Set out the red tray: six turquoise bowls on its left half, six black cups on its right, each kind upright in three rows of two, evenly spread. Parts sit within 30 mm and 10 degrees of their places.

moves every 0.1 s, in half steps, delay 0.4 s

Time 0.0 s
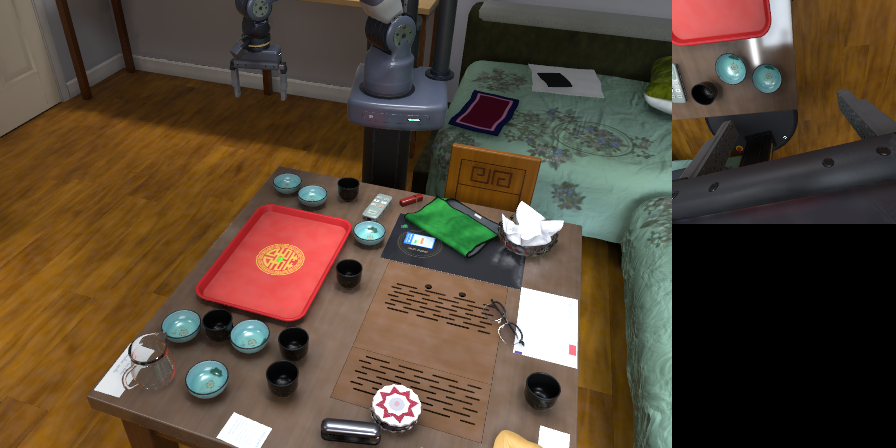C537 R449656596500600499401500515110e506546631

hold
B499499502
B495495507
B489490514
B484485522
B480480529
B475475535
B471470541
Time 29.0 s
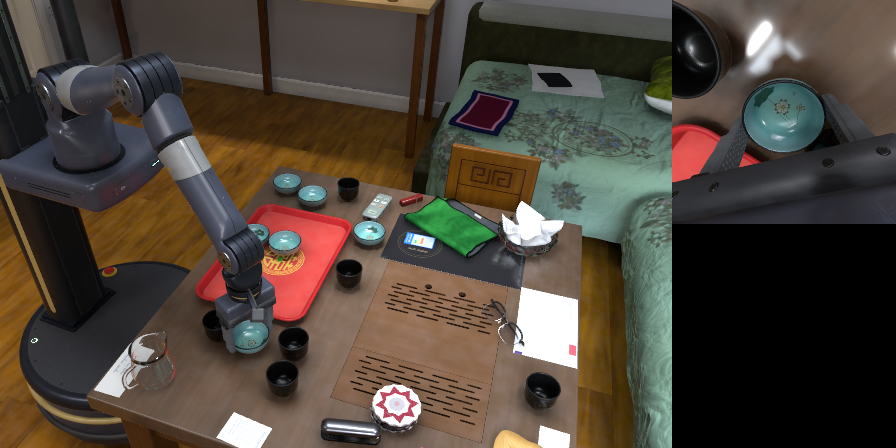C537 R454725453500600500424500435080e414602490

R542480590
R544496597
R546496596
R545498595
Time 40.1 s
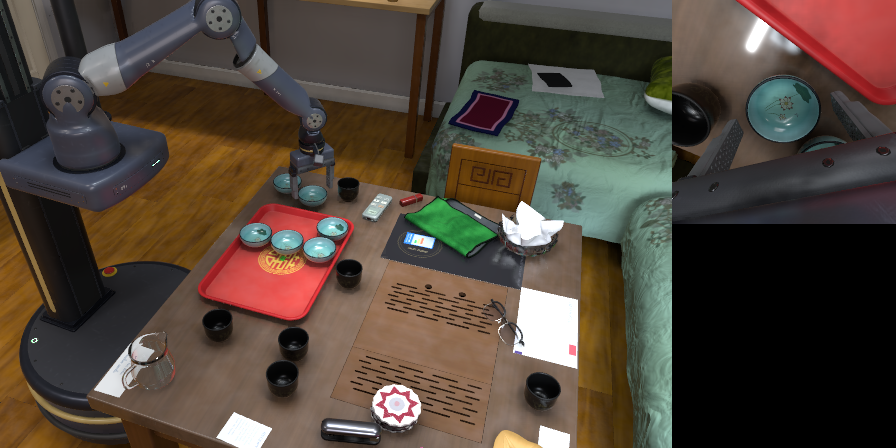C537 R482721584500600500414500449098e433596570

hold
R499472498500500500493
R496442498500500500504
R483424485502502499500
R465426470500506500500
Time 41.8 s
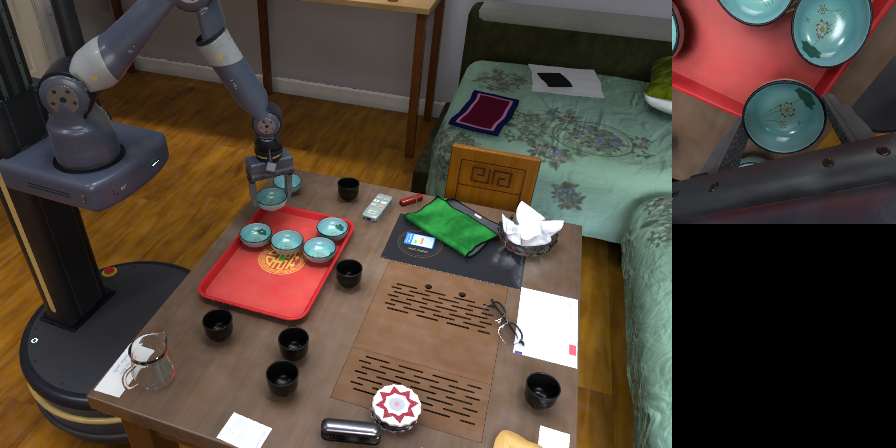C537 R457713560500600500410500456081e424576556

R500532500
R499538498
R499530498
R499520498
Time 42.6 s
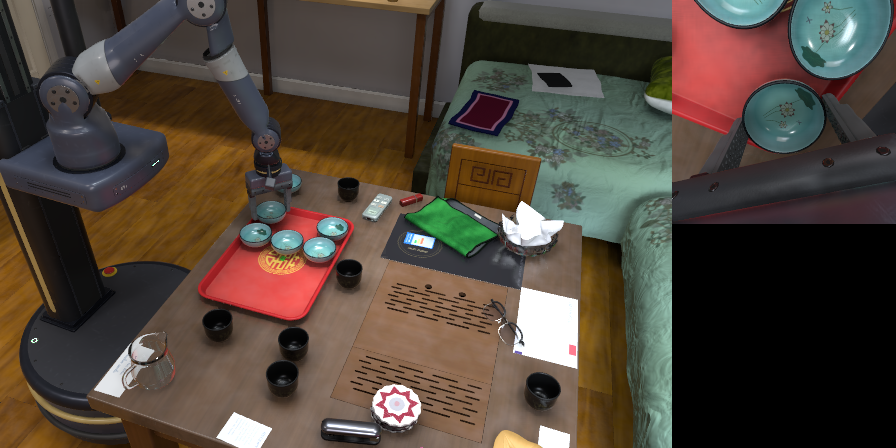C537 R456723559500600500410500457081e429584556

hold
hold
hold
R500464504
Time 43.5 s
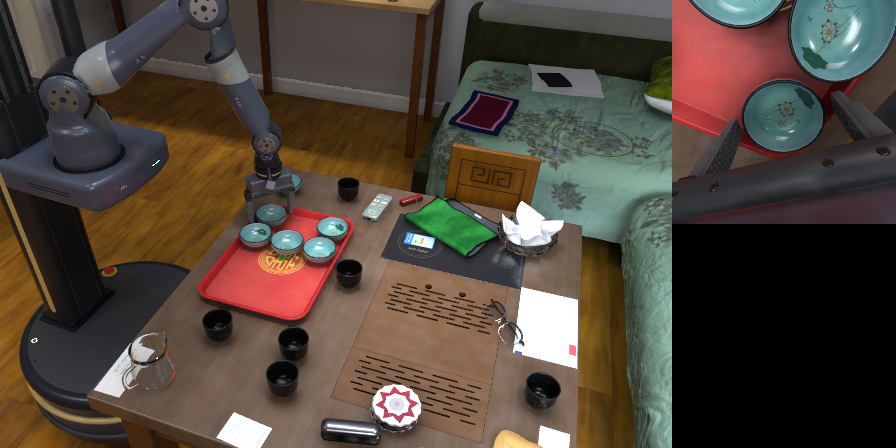C537 R456722560499600500410499457098e429584557

R522500607
R519504599
R514510576
R509514549
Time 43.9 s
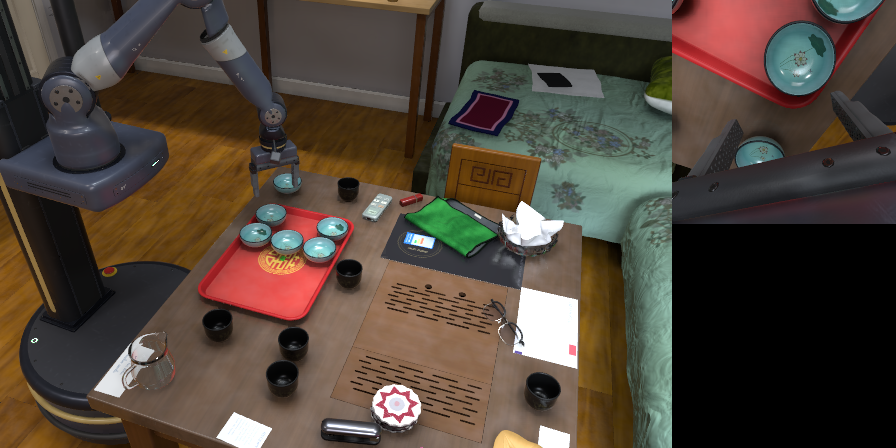C537 R459711575500600500410500457098e423577566

R502510522
hold
R499498498
hold
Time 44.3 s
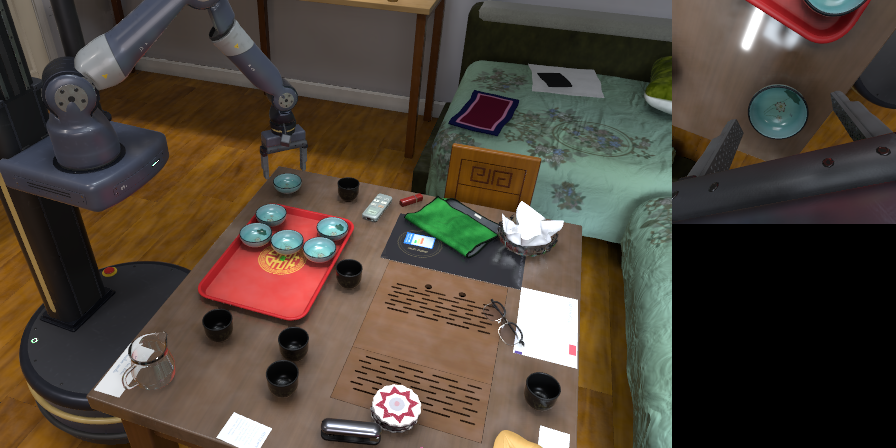C537 R463712596499600500410499457098e423582579

R499502498
R498522501
R498544504
R499550506
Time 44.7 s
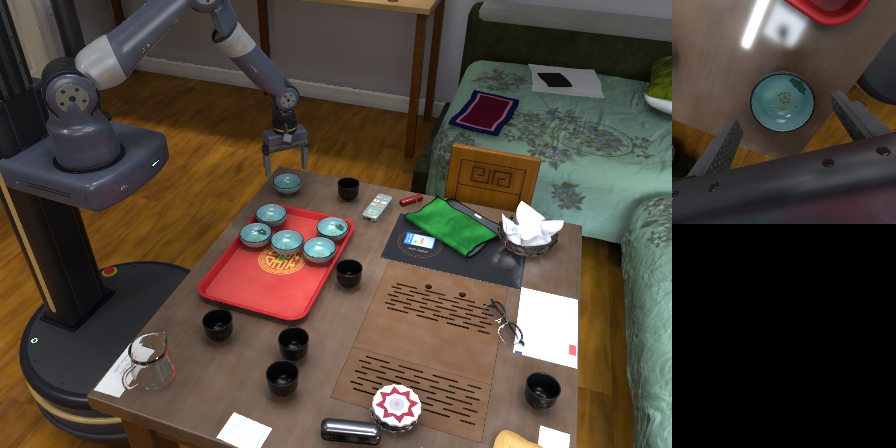C537 R464714599499600500410499457098e423584580

R498544501499500498478
R499526498
R500508500
R500500500502500499500
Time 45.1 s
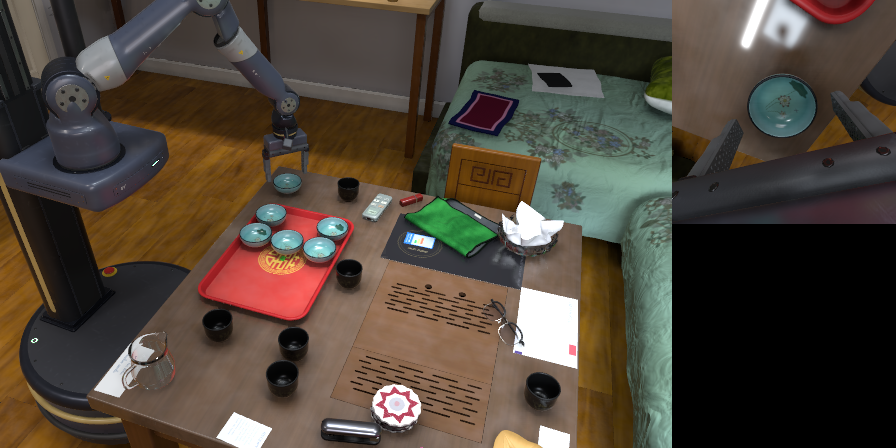C537 R464719599499600500410499457098e425587581

hold
hold
R499470498500500500493
R500440496500500500504
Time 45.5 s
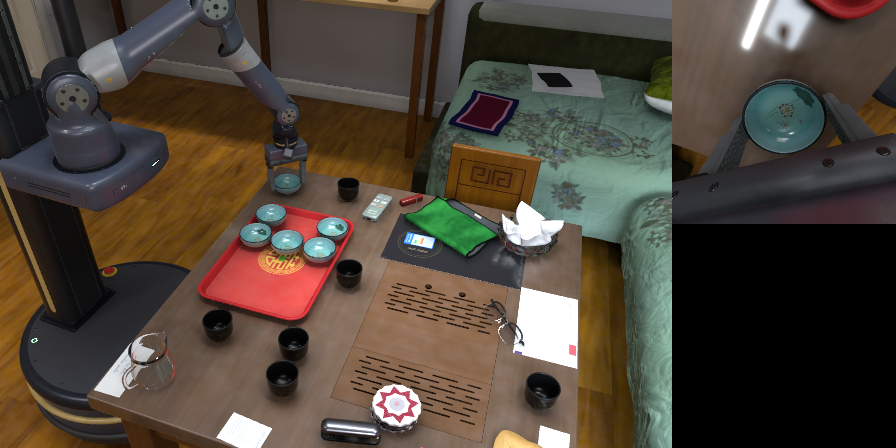C537 R464725599500600499410500457081e427592583

R504424476
R510426451
R517448428
R520476412
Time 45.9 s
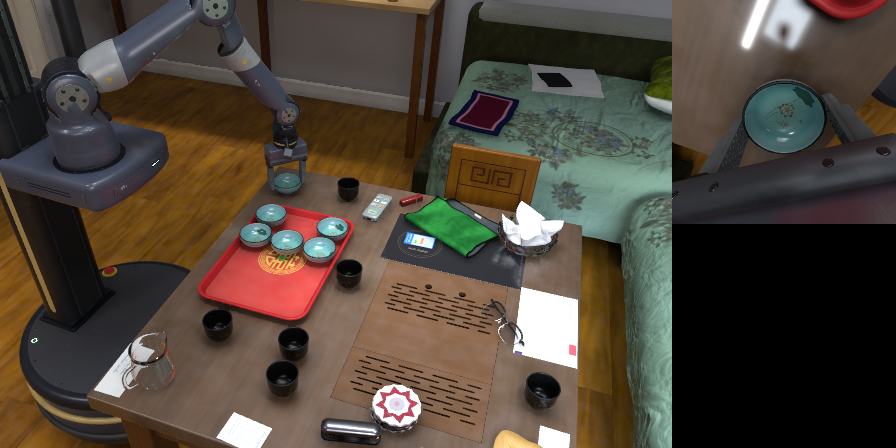C537 R464723599500600500410500457081e426591582

R522494404
R524498403
R522498404
R522500404
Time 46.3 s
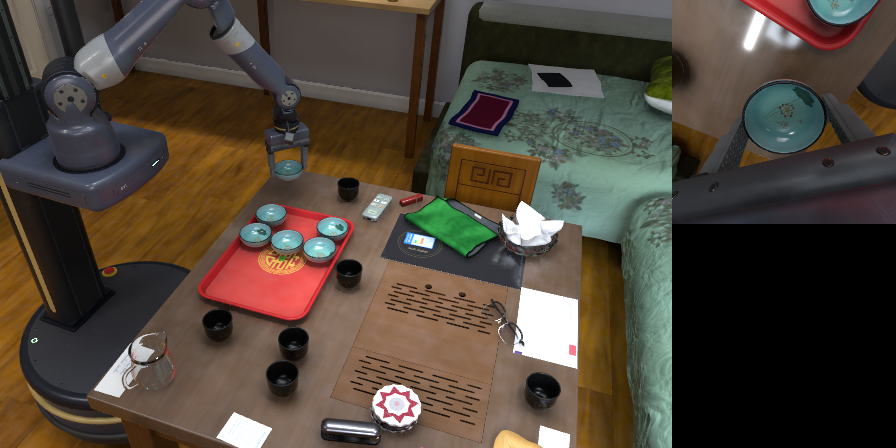C537 R466709590500600500410500457081e423580574

R521510409
R519522420
R510530449
R504530476
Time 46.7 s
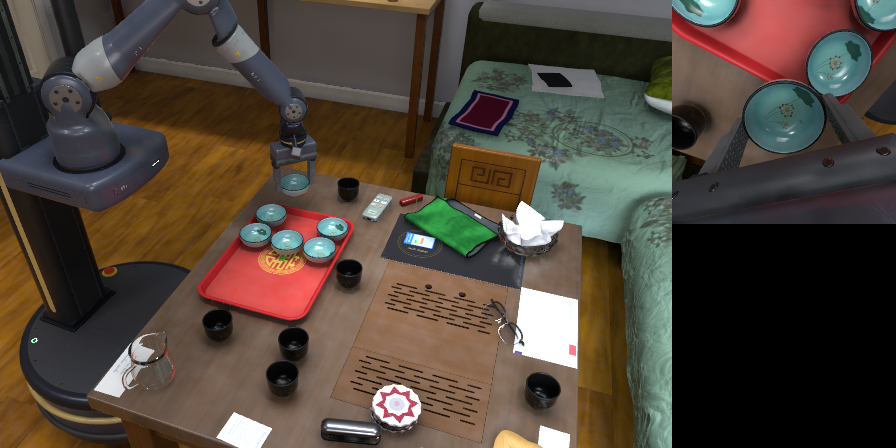C537 R472708569500600500410500457081e426579561

R500518493
hold
R498498501
hold
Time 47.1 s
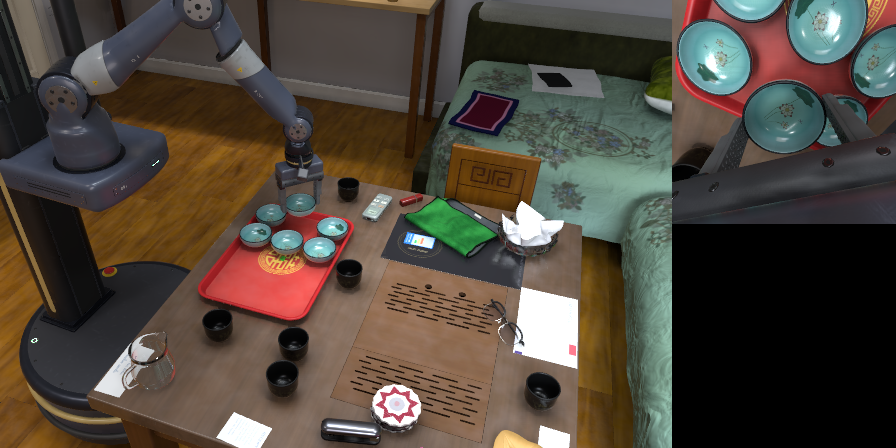C537 R476713553500600500410500457081e429584551

hold
hold
R499516498
R499532498
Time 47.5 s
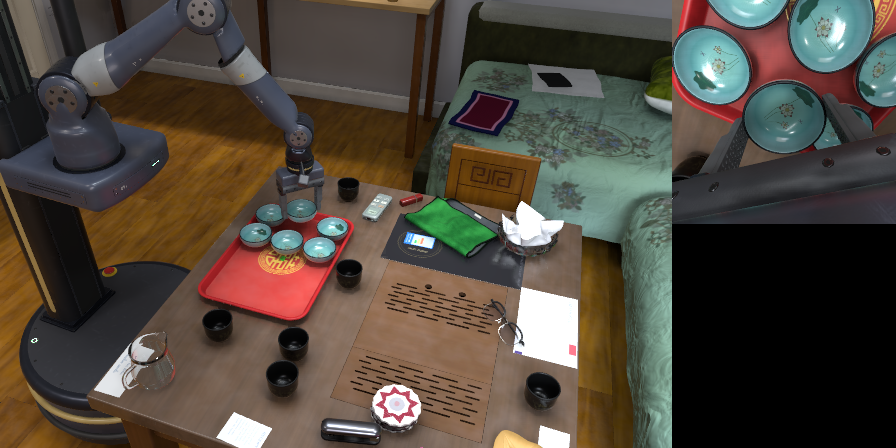C537 R476715552500600500410500457081e431586551

R499536498
R499530498
R497522499
R497514499500500500517
hold
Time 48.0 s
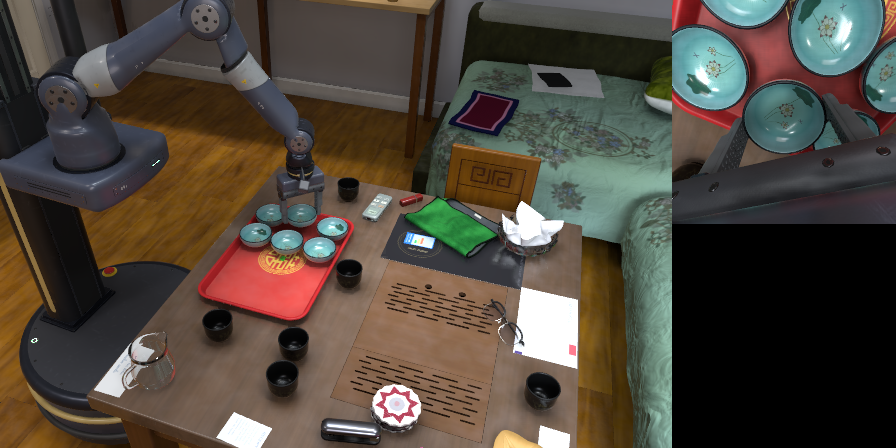C537 R476720552500600500410500457081e432589551

hold
hold
hold
hold
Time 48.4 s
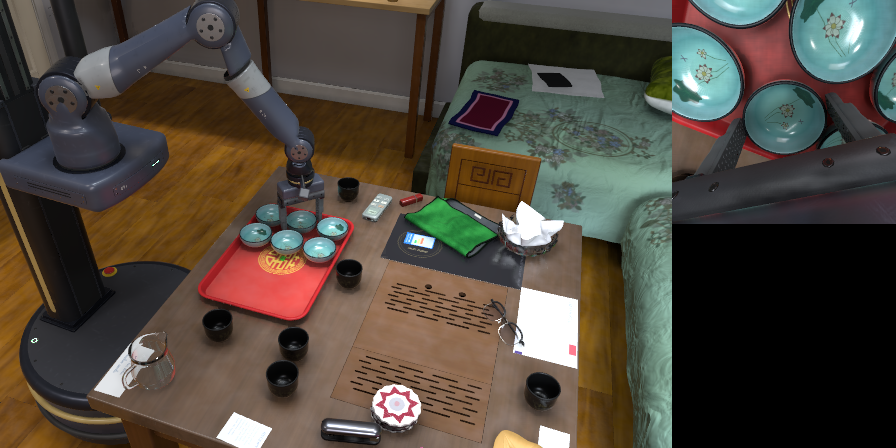C537 R476725552500600500410500457092e434593551

R501468502
R505438508502502499478
R523434530502504499500
R544450552500504500500
R561470571498504501500
R565490577500506500500
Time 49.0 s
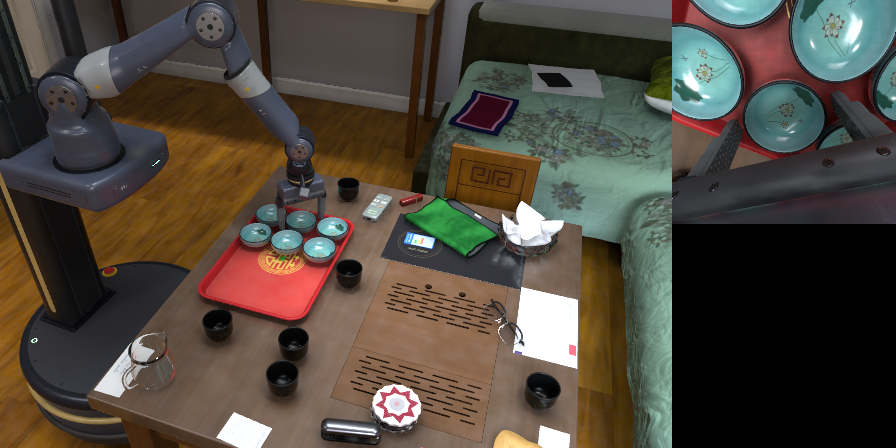C537 R477722552500600500410500457098e433591551

R568498578
R568500578500504500500
R565498577500506500500
R559498572
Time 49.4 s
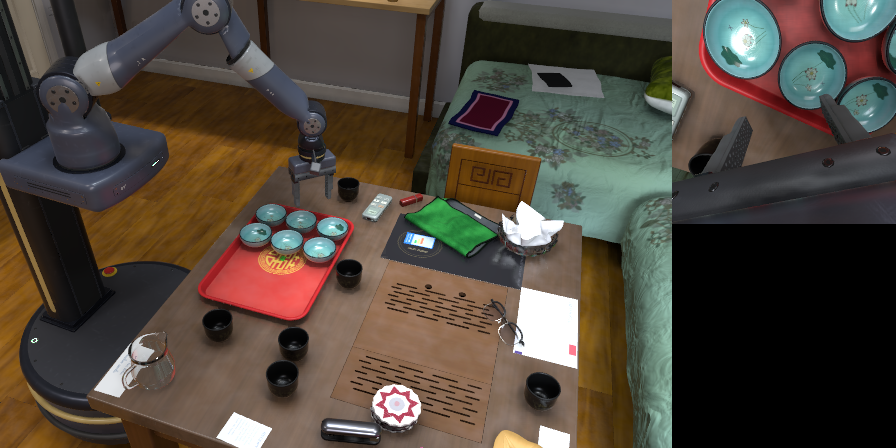C537 R485711563500600500409500459076e431588557

R547498556501504497500
R532500537
R516498518
hold
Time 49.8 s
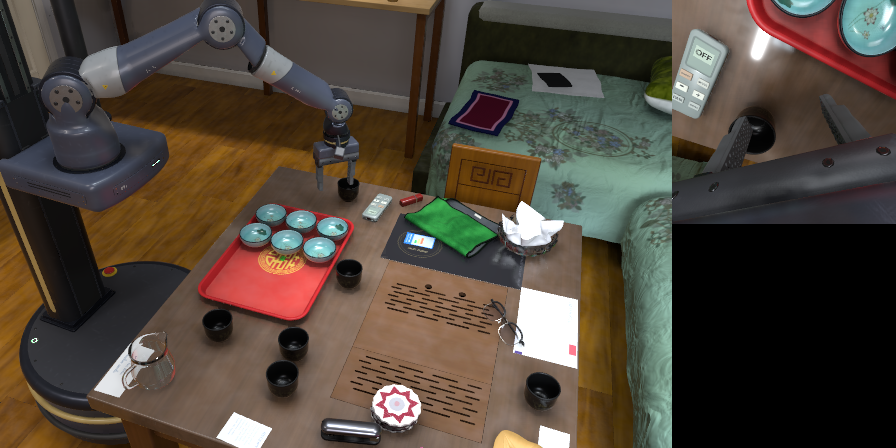C537 R500711580499600500407499463076e435600566

hold
hold
R497522499
R497546502
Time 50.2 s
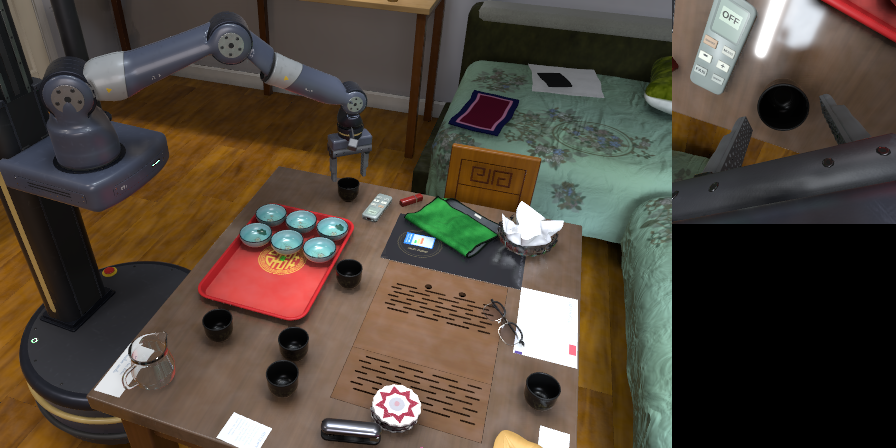C537 R507711589500600500406500465076e437609571

R497554502
R498542501500500500479
R499524498
R499508498
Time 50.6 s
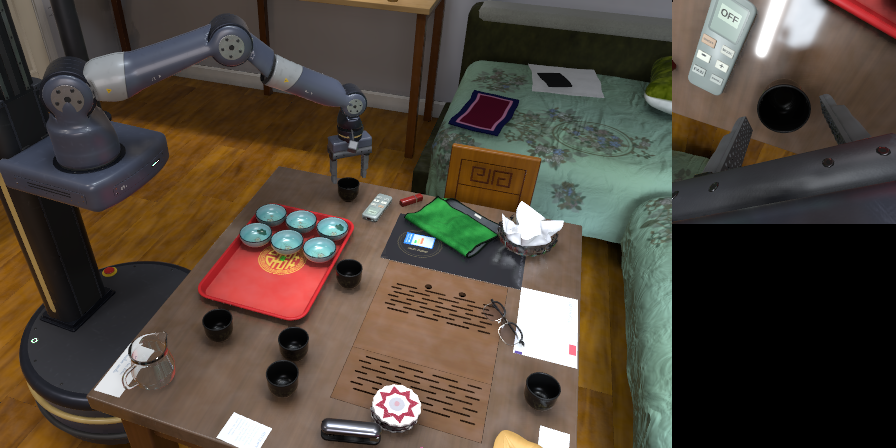C537 R507715589500600500406500465076e437610571

hold
hold
hold
R497498499500500500492
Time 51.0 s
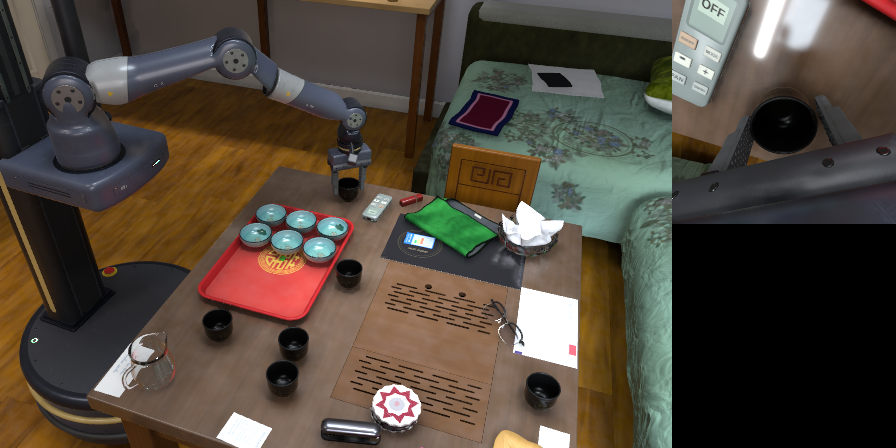C537 R507723589500600500406500465063e439618572

hold
hold
R497466499
R496432493
R484416470
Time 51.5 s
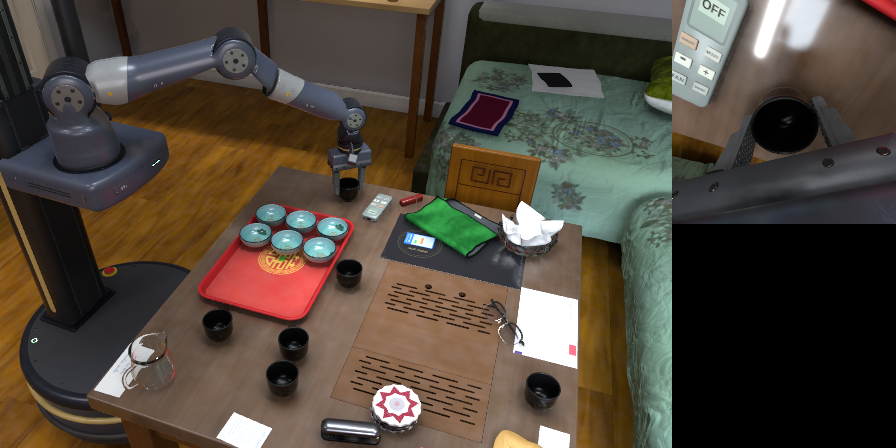C537 R507723589500600500406500465061e439618572

R465428444
R452452424
R445480412
R444496406
R442496404500500500500
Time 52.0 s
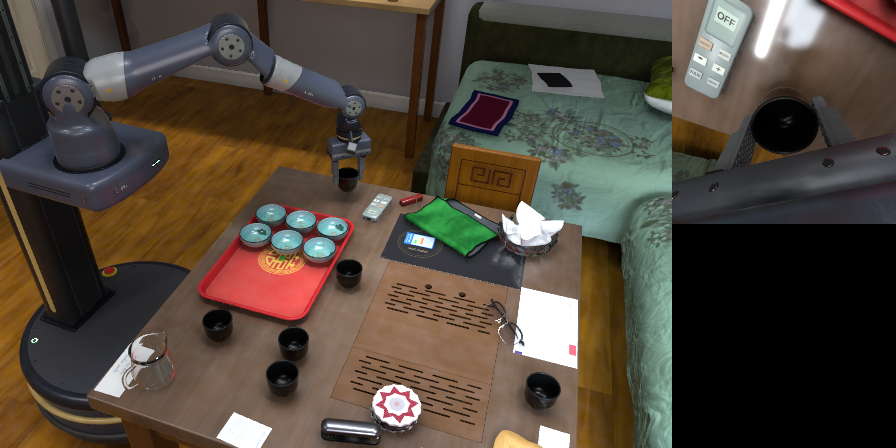C537 R506712587500600500406500465061e437607570

R441496405
R442496407
R444498406
R444498406
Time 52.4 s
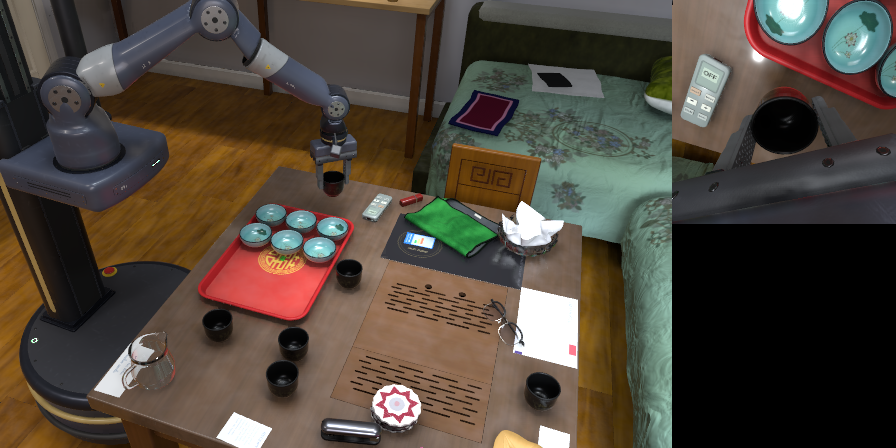C537 R495706568500600500406500465061e433591560

R441498405
R441498405500500500500
R444498406
R444498406
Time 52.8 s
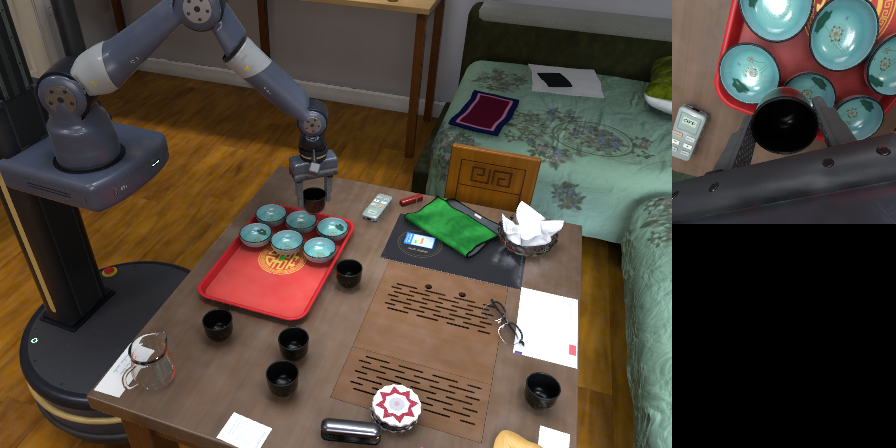C537 R483706548500600500406500465061e429583548

R443506408
R448518417
R465530444
R483534473
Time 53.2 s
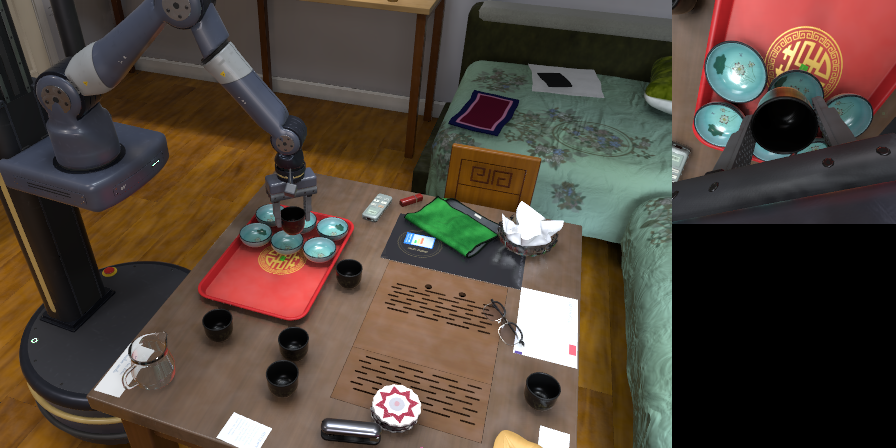C537 R471706527500600500406500465061e424578535

R495522492
hold
hold
R498498501
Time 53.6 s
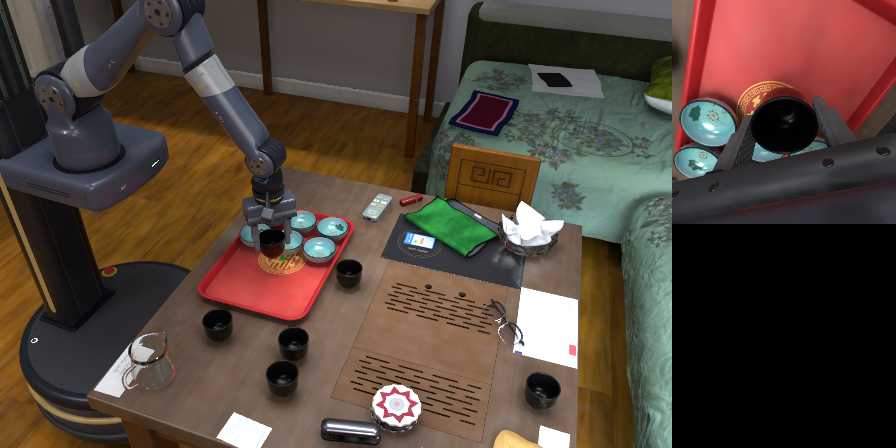C537 R461710510500600500406500465061e421578524

hold
hold
R498500501
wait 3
R499514498
